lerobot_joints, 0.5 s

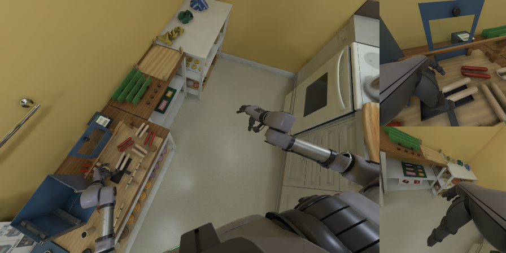R joints -35 69 130 22 -49 53, 383 -403 290, 0 0 -100, 100 0 0, 96, tips 15 -12 123, 26 105 124, 5 106 125, -16 106 122, -40 102 103. L joints -18 25 94 11 -37 69, 414 423 107, 30 -41 -86, -67 -74 11, 47, tips 15 -4 124, 24 -88 126, 5 -43 75, -11 -40 66, -27 -38 60. Torso joints 708. Base. Camera 213 -19 935, 34 -12 -93, -33 -94 0
{"right_j1.pos": -35.1, "right_j2.pos": 68.8, "right_j3.pos": 129.9, "right_j4.pos": 22.4, "right_j5.pos": -48.8, "right_j6.pos": 52.7, "right_grip.pos": 100, "right_thumb_x.pos": 15.0, "right_thumb_y.pos": -12.0, "right_thumb_z.pos": 123.1, "right_index_x.pos": 25.9, "right_index_y.pos": 105.4, "right_index_z.pos": 124.4, "right_middle_x.pos": 5.0, "right_middle_y.pos": 106.3, "right_middle_z.pos": 125.3, "right_ring_x.pos": -16.1, "right_ring_y.pos": 106.2, "right_ring_z.pos": 121.7, "right_little_x.pos": -39.7, "right_little_y.pos": 102.0, "right_little_z.pos": 103.2, "left_j1.pos": -17.6, "left_j2.pos": 25.2, "left_j3.pos": 94.5, "left_j4.pos": 11.2, "left_j5.pos": -36.9, "left_j6.pos": 69.2, "left_grip.pos": 49, "left_thumb_x.pos": 15.3, "left_thumb_y.pos": -4.3, "left_thumb_z.pos": 124.3, "left_index_x.pos": 24.3, "left_index_y.pos": -88.4, "left_index_z.pos": 125.7, "left_middle_x.pos": 5.0, "left_middle_y.pos": -43.5, "left_middle_z.pos": 74.8, "left_ring_x.pos": -11.3, "left_ring_y.pos": -40.3, "left_ring_z.pos": 66.4, "left_little_x.pos": -27.0, "left_little_y.pos": -37.6, "left_little_z.pos": 60.0, "t1.pos": 707.6, "forward.pos": 0.0, "left.pos": 0.0, "turn_left.pos": 0.0}

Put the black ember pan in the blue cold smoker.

{"right_j1.pos": -35.1, "right_j2.pos": 68.9, "right_j3.pos": 130.0, "right_j4.pos": 22.4, "right_j5.pos": -48.8, "right_j6.pos": 52.7, "right_grip.pos": 100, "right_thumb_x.pos": 15.0, "right_thumb_y.pos": -12.0, "right_thumb_z.pos": 123.1, "right_index_x.pos": 25.9, "right_index_y.pos": 105.4, "right_index_z.pos": 124.4, "right_middle_x.pos": 5.0, "right_middle_y.pos": 106.3, "right_middle_z.pos": 125.3, "right_ring_x.pos": -16.1, "right_ring_y.pos": 106.2, "right_ring_z.pos": 121.8, "right_little_x.pos": -39.7, "right_little_y.pos": 102.0, "right_little_z.pos": 103.2, "left_j1.pos": -17.4, "left_j2.pos": 24.9, "left_j3.pos": 92.4, "left_j4.pos": 10.2, "left_j5.pos": -35.3, "left_j6.pos": 71.4, "left_grip.pos": 49, "left_thumb_x.pos": 15.3, "left_thumb_y.pos": -4.5, "left_thumb_z.pos": 124.3, "left_index_x.pos": 24.4, "left_index_y.pos": -88.6, "left_index_z.pos": 125.7, "left_middle_x.pos": 5.0, "left_middle_y.pos": -43.3, "left_middle_z.pos": 74.3, "left_ring_x.pos": -11.2, "left_ring_y.pos": -40.3, "left_ring_z.pos": 65.9, "left_little_x.pos": -27.0, "left_little_y.pos": -38.3, "left_little_z.pos": 59.5, "t1.pos": 707.6, "forward.pos": -0.1, "left.pos": 0.2, "turn_left.pos": 0.0}
